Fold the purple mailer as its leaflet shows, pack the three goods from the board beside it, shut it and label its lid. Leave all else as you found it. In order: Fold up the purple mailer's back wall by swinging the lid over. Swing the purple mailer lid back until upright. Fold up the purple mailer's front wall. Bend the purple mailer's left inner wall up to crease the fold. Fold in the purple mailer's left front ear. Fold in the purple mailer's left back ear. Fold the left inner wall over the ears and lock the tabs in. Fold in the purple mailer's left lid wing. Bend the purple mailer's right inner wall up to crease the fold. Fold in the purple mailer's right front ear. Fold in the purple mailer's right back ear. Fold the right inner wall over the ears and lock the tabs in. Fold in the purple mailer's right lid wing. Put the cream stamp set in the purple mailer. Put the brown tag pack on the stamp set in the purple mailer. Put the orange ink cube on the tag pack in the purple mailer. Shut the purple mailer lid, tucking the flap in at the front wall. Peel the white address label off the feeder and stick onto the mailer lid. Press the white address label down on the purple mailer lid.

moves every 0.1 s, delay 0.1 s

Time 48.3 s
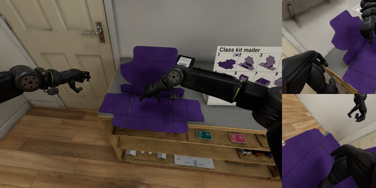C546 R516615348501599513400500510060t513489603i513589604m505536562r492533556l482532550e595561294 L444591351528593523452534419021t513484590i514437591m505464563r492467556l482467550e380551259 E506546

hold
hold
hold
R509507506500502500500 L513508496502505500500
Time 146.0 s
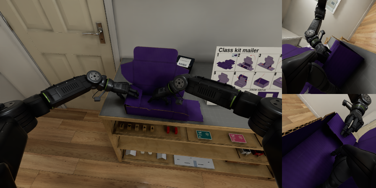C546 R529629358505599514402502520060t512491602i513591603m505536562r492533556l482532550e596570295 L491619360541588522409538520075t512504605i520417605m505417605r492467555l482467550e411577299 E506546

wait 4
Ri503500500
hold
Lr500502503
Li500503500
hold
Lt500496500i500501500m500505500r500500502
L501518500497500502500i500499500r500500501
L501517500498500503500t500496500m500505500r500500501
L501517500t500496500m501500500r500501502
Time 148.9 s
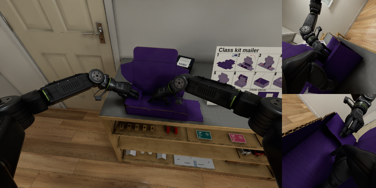C546 R529629358505599514402502520060t512491602i513591603m505536562r492533556l482532550e596569295 L491620360531592524405527517053t513483604i520416605m506420605r491464552l482467550e411574300 E506546

L500515500498499503500
hold
Lt500499500
Lt500497499i500505501m499504500l500500499
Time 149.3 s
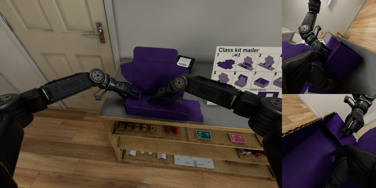C546 R529629358505599514402502520060t512491602i513591603m505536562r492533556l482532550e596569295 L491620360528593525405525516052t513482604i520416605m506420605r491464552l482467550e411572301 E506546

Lt500496499i500506501m499505500r500502502
Lt500496499l501499498
Li499505501m500504500r500501501
Lt500498500
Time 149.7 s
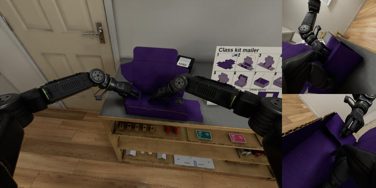C546 R529629358505599514402502520060t512491602i513591603m505536562r492533556l482532550e596569295 L491620360528593525404525516045t513478603i520419605m505423605r491464551l482467549e410572301 E506546

Lt500498500m500503500
Li500504500m500503500
Ri502500500 Lm500503500
Lm500503500
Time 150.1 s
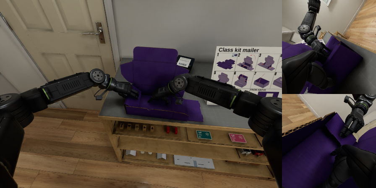C546 R529629358505599514402502520060t512491602i513591603m505536562r492533556l482532550e596569295 L491620360528593525404525516042t513477603i520421606m505424605r491463550l482467548e411572301 E506546

Ri502499500 Lt500498500i500504500m500503500
hold
Lm500503500
Lt500497500i500504501m500504500
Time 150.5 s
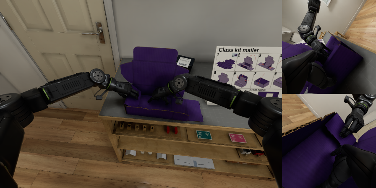C546 R529629358505599514402502520060t512491602i513591603m505536562r492533556l482532550e596569295 L491620360528593525404525516040t513476604i520422605m505425605r491463550l482467548e411572301 E506546

hold
Li500504500
Lt500497499
Lm500503500
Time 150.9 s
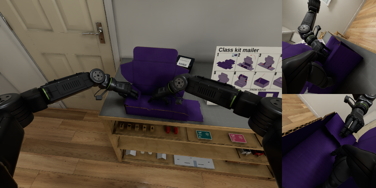C546 R529629358505599514402502520060t512491602i513591603m505536562r492533556l482532550e596569295 L491620360528593525404524516039t513476604i520423606m505426605r491463550l482467548e411572301 E506546

Lt500496499i500504500m500504500
hold
hold
hold
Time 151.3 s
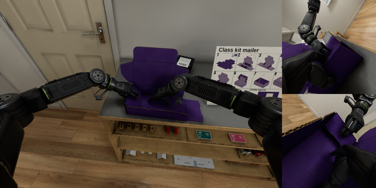C546 R529629358505599514402502520060t512491602i513591603m505536562r492533556l482532550e596569295 L491620360528593525404524516038t513476604i520424605m505427605r491463550l482467548e411572301 E506546

hold
hold
hold
hold
hold
hold
Ri503499500
hold
hold
hold
Ri502500500
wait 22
Ri501499500
hold
hold
Ri502499500
Ri502499500
Ri502499500
Ri502499500
hold
hold
hold
hold
hold
Ri502500500
hold
hold
hold
Ri503500500
hold
hold
hold
hold
hold
hold
hold
hold
hold
hold
Ri502500500
hold
hold
hold
hold
hold
hold
hold
hold
hold
hold
hold
hold
hold
hold
hold
hold
hold
Ri502500500
hold
hold
hold
hold
hold
hold
hold
hold
hold
hold
Ri501499500
hold
hold
hold
Lt500494501i498511500m498511500r500501502
Ri502500500 Lt500493501i498513500
hold
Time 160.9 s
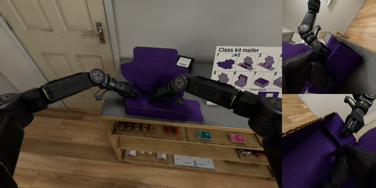C546 R529629358505599514402502520060t512491602i512591603m505536562r492533556l482532550e595569295 L491620360528593525404524516035t513475604i520426605m505429606r491463550l482467548e411572301 E506546

hold
hold
Lr500501501
hold
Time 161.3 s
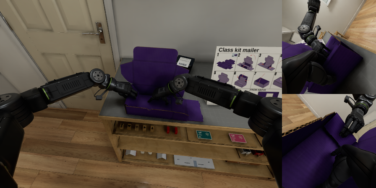C546 R529629358505599514402502520060t512491602i512591603m505536562r492533556l482532550e596569295 L491620360528593525404524516028t513475606i518434606m503435606r491462551l482467548e411572301 E506546

hold
hold
hold
Ri503500500
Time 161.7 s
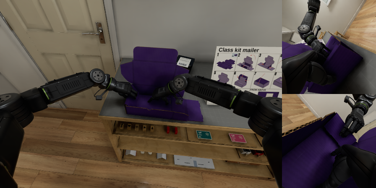C546 R529629358505599514402502520060t512491602i512591603m505536562r492533556l482532550e596569295 L491620360528593525404524516027t513474606i518434606m503436606r491461551l482467548e411572301 E506546

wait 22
Ri502499500
Ri502499500
Ri502499500
hold
hold
hold
hold
hold
hold
Ri502500500
hold
hold
hold
hold
hold
hold
hold
hold
hold
hold
hold
hold
hold
hold
hold
Ri502500500
hold
Lm500503499
Li500509500m500509500r500501501
hold
hold
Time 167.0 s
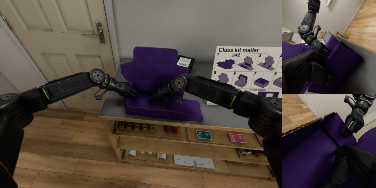C546 R529629358505599514402502520060t512491602i513591603m505536562r492533556l482532550e596569295 L491620360528593525404524516025t513474606i518436606m503437606r491461551l482466548e411572301 E506546

L499514501498500500500
Li500504500
Li500505500m500503500
hold
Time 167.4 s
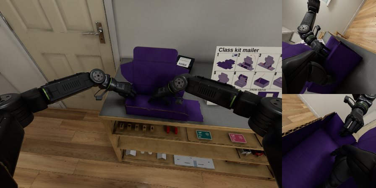C546 R529629358505599514402502520060t512491602i513591603m505536562r492533556l482532550e596569295 L491620360528593525404524516019t512474606i518442606m503443606r490460552l482467548e411572301 E506546

hold
Li500504500m500502500
Li500505499m500504499
Li499506499m500505499
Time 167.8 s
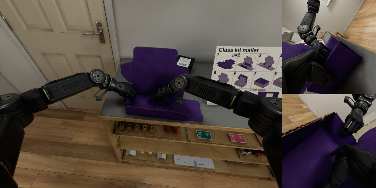C546 R529629358505599514402502520060t512491602i513591603m505536562r492533556l482532550e596569295 L491620360528593525404524516016t512474606i518445606m503445607r490460552l482467548e411572301 E506546

Lm500505499r500501500
Lm500505499
Li500505499
hold
Li500502499m500502498
Li499514496m501514494r500501500
Li499514495
hold
Ri502499500
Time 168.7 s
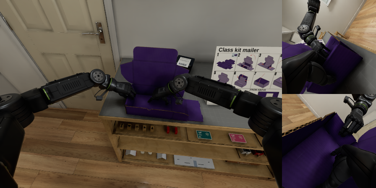C546 R529629358505599514402502520060t512491602i513591603m505536562r492533556l482532550e595569295 L491620360528593524404525516014t512475606i518448606m503449606r490460551l482467548e411572301 E506546

Ri502499500 Li499512496
Ri502499500
Ri502499500
Ri502499500
Ri502499500
Ri502499500
Ri502499500
Ri502499500
Ri502499500
Ri502499500
Ri502499500
Ri502499500
Ri502499500
Ri502499500
Ri502499500
Ri502499500
hold
hold
hold
hold
hold
hold
hold
hold
Ri502500500
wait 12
Ri502499500
Ri502499500
Ri502499500
Ri502499500
hold
hold
hold
hold
hold
hold
hold
L497512501t501486496i501506498m502505497r501506504l500501502
Lt503473489i500512495m501512494r501505503l500501500
Lt505462481i498519492m500518490r501503501l500500498
Ri502500500 L498512501t506460478i496520491m499520489r500501500
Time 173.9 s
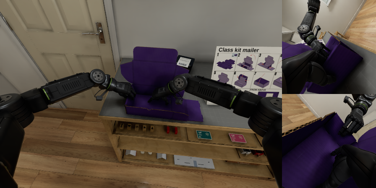C546 R529629358505599514402502520060t512491602i513591603m505536562r492533556l482532550e595569295 L491620360528593525404524516013t512474605i521448606m505448606r491463552l482468549e411572301 E506546

L498509501r500500499
L498507500l501499498
L498504500r500501499
L498502501
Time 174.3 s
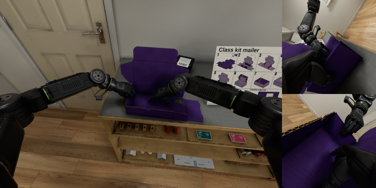C546 R529629358505599514402502520060t513491602i513591603m505536562r492533556l482532550e596569295 L491620360528593524404524516012t512473605i514448605m506448606r491461551l483466546e411572300 E506546

L498500501r500501499l500500498
L498497501
L498495501
L498493501
